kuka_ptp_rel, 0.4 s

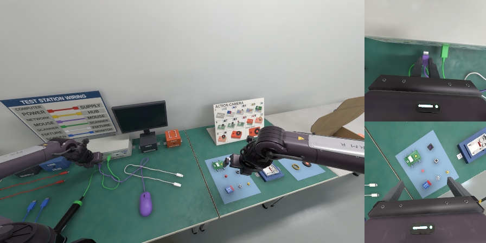R joints 108 43 -120 115 -62 -14 159, 496 -169 179, 34 0 -94, 0 -100 0, 110. L joints 40 87 -71 83 -40 -6 112, 429 602 50, 30 15 -94, 45 -89 0, 15. Torso joints 788. Base. Camera 138 21 710, 76 17 -63, 22 -98 0

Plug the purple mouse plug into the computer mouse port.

L: PTP_REL {A1 -1.10, A2 -3.38, A3 -0.55, A4 -4.22, A5 1.97, A6 0.23, A7 -1.38}
L: GRIP(0.0)
